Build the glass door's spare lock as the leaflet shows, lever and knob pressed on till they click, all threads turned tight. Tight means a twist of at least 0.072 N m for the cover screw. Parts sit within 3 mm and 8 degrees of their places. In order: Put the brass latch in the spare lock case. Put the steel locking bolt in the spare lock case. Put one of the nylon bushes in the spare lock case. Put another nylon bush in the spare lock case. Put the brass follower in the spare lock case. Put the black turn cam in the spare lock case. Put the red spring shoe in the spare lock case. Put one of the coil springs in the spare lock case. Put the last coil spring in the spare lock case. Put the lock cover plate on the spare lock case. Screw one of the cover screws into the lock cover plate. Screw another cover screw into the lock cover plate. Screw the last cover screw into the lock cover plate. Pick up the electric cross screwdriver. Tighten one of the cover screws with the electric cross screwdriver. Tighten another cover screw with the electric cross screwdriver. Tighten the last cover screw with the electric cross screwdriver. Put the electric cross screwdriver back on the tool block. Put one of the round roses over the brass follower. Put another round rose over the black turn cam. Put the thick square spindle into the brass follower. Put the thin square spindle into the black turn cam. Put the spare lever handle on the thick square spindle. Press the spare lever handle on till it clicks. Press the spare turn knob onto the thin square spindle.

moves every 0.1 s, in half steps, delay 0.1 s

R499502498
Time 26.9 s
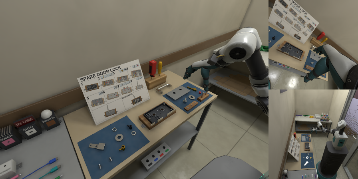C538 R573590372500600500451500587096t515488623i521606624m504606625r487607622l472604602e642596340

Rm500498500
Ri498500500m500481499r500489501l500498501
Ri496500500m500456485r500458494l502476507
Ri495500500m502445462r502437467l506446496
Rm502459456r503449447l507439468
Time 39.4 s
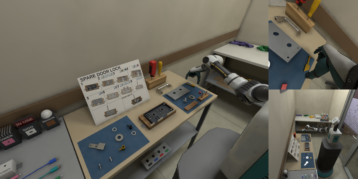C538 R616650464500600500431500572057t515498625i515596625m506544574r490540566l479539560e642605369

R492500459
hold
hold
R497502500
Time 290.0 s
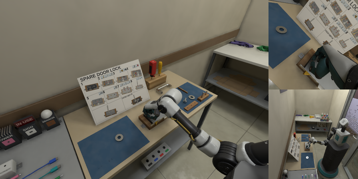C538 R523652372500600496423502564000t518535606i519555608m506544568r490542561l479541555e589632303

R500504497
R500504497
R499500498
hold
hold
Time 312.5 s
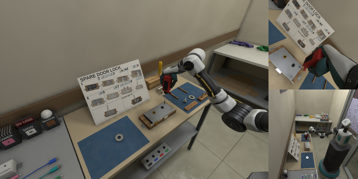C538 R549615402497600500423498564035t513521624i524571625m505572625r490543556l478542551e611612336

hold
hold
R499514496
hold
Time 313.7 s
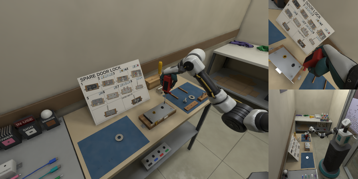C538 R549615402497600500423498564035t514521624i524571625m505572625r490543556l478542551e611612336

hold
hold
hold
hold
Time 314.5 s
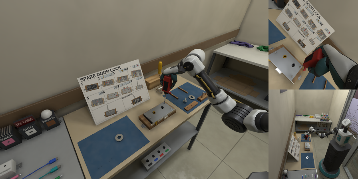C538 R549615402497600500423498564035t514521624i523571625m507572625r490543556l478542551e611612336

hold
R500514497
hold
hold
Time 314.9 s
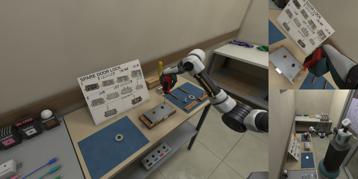C538 R549615402497600500423498563035t513521624i523571625m509572625r490543556l478542551e611612336

hold
Rt512543483i497474491
Rm496472487
Rt516542483m495471487
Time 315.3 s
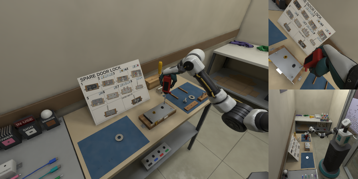C538 R548615402496600499422498562035t509522623i524570625m510573625r490543556l478542551e611612336

hold
hold
Rt517543482
hold
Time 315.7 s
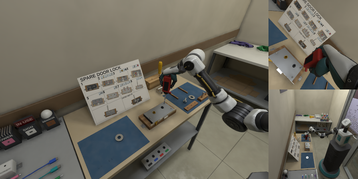C538 R548615402496600499421498562035t509522623i524570625m507573625r490543556l478542551e611612337

Rt518543482
R504512499
R504510499501494494500
R504508499501480494500t519543481i497474490
R504502499500482497500
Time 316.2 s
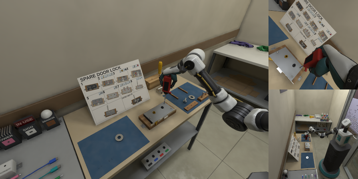C538 R549615402497600499418498558035t511522623i524571625m506573625r490543556l478542551e612612337

R503496498499492498500
R502492496
R500486497
R500480497
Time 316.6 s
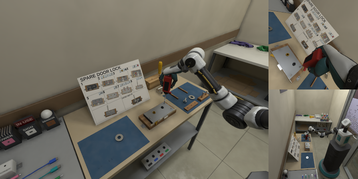C538 R549615402498600499414499551035t515521624i525571625m505572625r490543556l478542551e612610338

R500474497
R501472494t505545481i496476492m500476490
R501472494
hold
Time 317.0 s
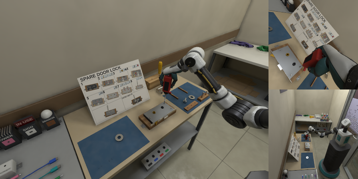C538 R549614402498600498414499551035t514521624i524571626m507572626r490543556l478542551e612610339

R502492496
hold
hold
hold
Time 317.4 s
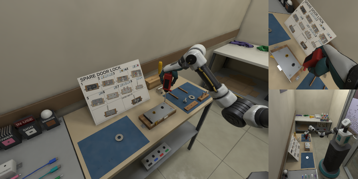C538 R549611402498600498415499552035t514521624i524571626m507572626r490543556l478542550e611609339

hold
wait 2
R500502497
hold
hold
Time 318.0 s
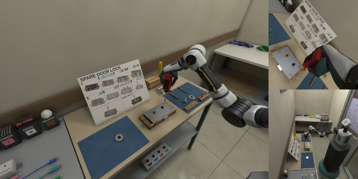C538 R549612402498600498415499552035t514521624i524571626m507572626r490543556l478542550e611609339

hold
R515496474500508500500
R530494453500516500500
R537494443500518500500
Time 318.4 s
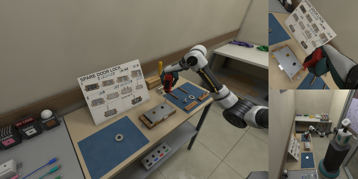C538 R551612399498600498417499555035t514521624i524571626m507572626r490543556l478542550e613610339

R533494451500516500500
R523498463500510500500
R515498474500508500500
R507498485
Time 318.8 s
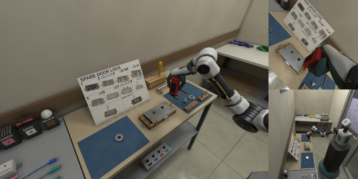C538 R557611391497600499422499563035t514521624i524571626m507572626r490543556l478542550e624614336

hold
hold
hold
R500498497
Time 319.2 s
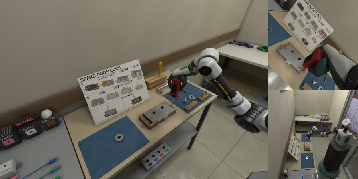C538 R558611390498600499423499564035t514521624i524571626m507572626r490543556l478542550e625614336

hold
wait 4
R500498500
hold
hold
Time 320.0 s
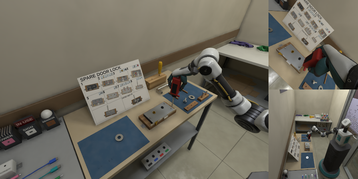C538 R558611390498600499423499564035t514521624i524571626m507572626r490543556l478542550e625614336

hold
R500502500
R500506500498500501500
R500510500
R502508499
R500504497
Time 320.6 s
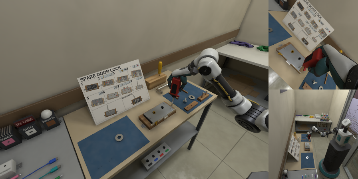C538 R558612391497600498423499564035t514521624i524571626m507572626r490543556l478542550e626614336

hold
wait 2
R500500497
R500506497
R500512497
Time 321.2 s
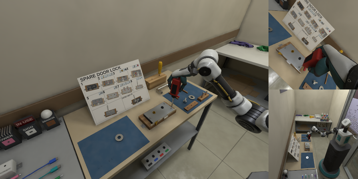C538 R558613391497600498423499564035t514521624i524571626m507572626r490543556l478542550e627614336

R500514497
R500516497
R500518497
hold
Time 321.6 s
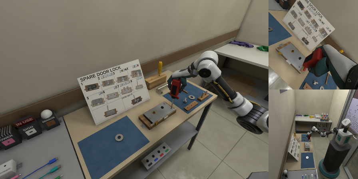C538 R558614391496600499423498564035t514521624i524571626m507572625r490543556l478542550e628615335

R499514498
hold
hold
R500512497
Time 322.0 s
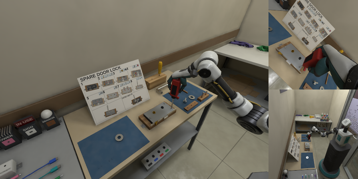C538 R558614391497600499423498564035t514521624i524571626m507572625r490543556l478542550e627615335

hold
hold
hold
hold
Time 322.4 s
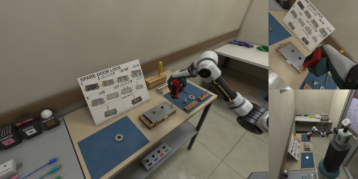C538 R558614391497600499423498564035t514521624i524571626m507572625r490543556l478542550e628615335

hold
hold
hold
hold
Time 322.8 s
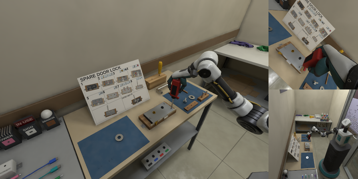C538 R558614391497600499423498564035t514521624i524571626m507572625r490543556l478542550e628615335

hold
R499512498
hold
R500512497
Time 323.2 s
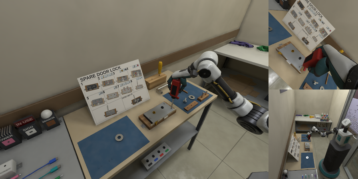C538 R558614391497600499423498564035t514521624i524571626m507572625r490543556l478542550e628615335

hold
hold
hold
hold
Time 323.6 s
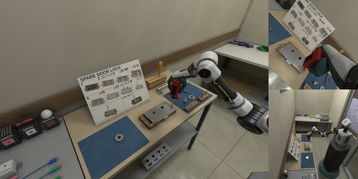C538 R558615391497600499423498564035t514521624i524571626m507572625r490543556l478542550e628615335

R499512498
hold
R500512497
hold
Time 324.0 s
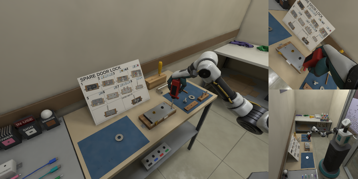C538 R558615391497600499423498564035t514521624i524571626m507572625r490543556l478542550e627615335

R500512497
hold
hold
R499514498
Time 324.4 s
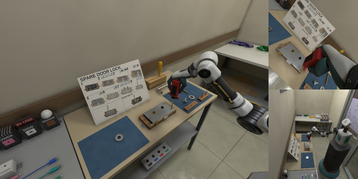C538 R558615391497600499423498564035t514521624i524571626m507572625r490543556l478542550e628615335

hold
R500512497
hold
hold
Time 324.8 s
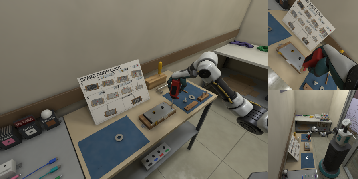C538 R558615391497600498423498564035t514521624i524571626m507572625r490543556l478542550e628615335

hold
R500514497
hold
R500512497
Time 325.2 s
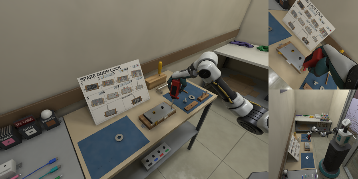C538 R558615391496600499423498564035t514521624i524571626m507572625r490543556l478542550e628615335

R499512498
hold
hold
R500512497
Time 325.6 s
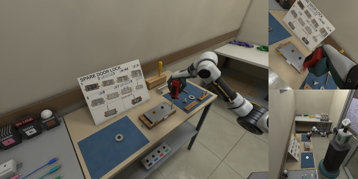C538 R558615391497600499423498564035t514521624i524571626m507572625r490543556l478542550e628615335

hold
R500514497
hold
hold
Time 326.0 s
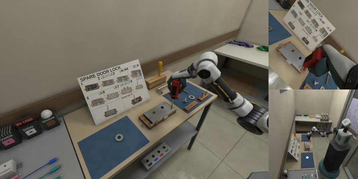C538 R558615391496600498423498564035t513521624i524571626m507572625r490543556l478542550e628615335

hold
hold
Rt508544481i497477492m497474489
hold
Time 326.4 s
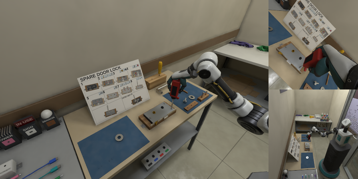C538 R558615390496600498423498564035t511522624i524571626m508573626r490543556l478542550e628615335

hold
Rt512544481m500474489
hold
hold
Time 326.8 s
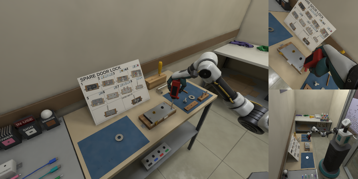C538 R558615390495600498422498563035t509522623i524570625m506573626r490543556l478542550e629615335

R502510499502496496500
R502508499500484497500t513544480m498473488
R502502499500482497500
R502498499
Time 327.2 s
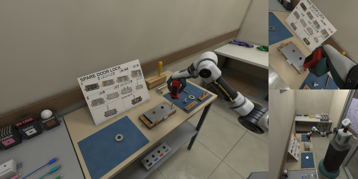C538 R558615391497600498418498557035t512522624i524571625m508573626r490543556l478542550e630613336

R500492497
R499486496499500498500
R498480497
R498476497
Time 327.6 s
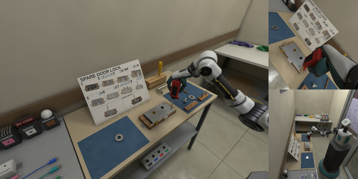C538 R558615391498600498416499555035t514522624i524571626m508573626r490543556l478542550e630613337

R500474497t506544480i497475491m497475489
R502486496
hold
hold
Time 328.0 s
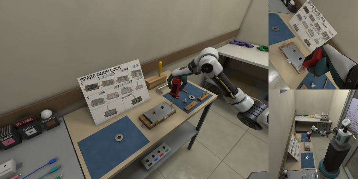C538 R558611391498600498416499555035t516521624i524571625m505572625r490543556l478542550e629612338

hold
Rt504544481m500476490
hold
R491498494
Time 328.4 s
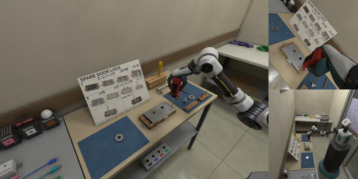C538 R558611391498600498416499555035t515521624i524571625m505572626r490543556l478542550e628612338

R459498478500504500500
R426496460501508502500
R405496448500508500500
R403496449500508500500t503544481
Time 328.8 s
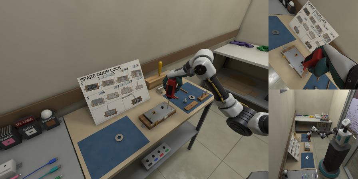C538 R548611386497600498418499558035t515521624i524571625m505572626r490543556l478542550e616616334

R407498451500508500500
R413498452500508500500
R426496460500506500500
R443496470500506500500
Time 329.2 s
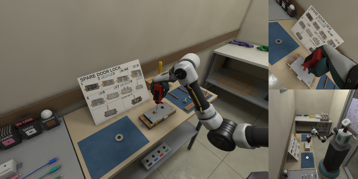C538 R528611375497600497422499562035t513521624i524571625m505572626r490543556l478542550e584617317

R466498480
R478498487501502502500
R488498491
hold
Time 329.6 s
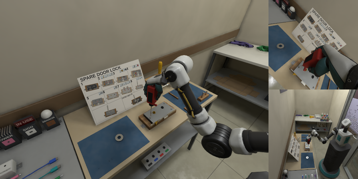C538 R523611373497600498423499564035t513521624i524571625m505572626r490543556l478542550e579616313

hold
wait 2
R502504496502500499500
R502510496503502498500
R501510494
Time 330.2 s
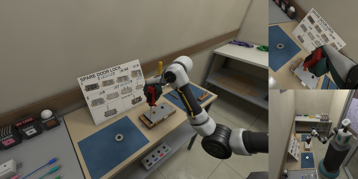C538 R523611372497600499423499564035t513521624i524571625m505572626r490543556l478542550e578617312

R499508496
R500504497
hold
hold
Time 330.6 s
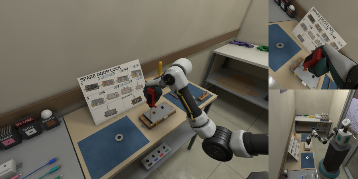C538 R523613372498600499424499565035t513521624i524571625m505572626r490543556l478542550e579618311

hold
R500500497
R500506497i496474491m500476489
R499514496
R498516497
R500518497
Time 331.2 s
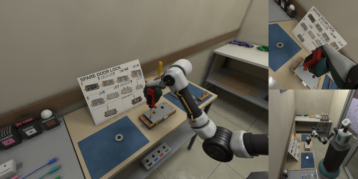C538 R523614372497600499424498565035t513522624i523571625m506572625r490543556l478542550e579618311

R500520497
R500518497
R500516497
hold
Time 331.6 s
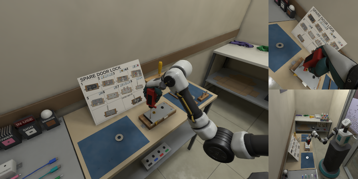C538 R523614372497600500424498565035t512522624i523571625m507572625r490543556l478542550e579619310

R500514497
hold
R500512497
hold
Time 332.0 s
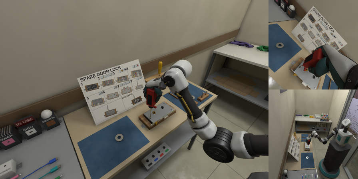C538 R523614372497600500424498565035t512522624i523571625m507572625r490543556l478542550e579619310

hold
R500512497
hold
hold
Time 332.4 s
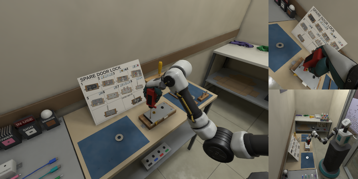C538 R523614372497600500424498565035t512522624i523571625m507572625r490543556l478542550e579619310

hold
R500512497
hold
hold
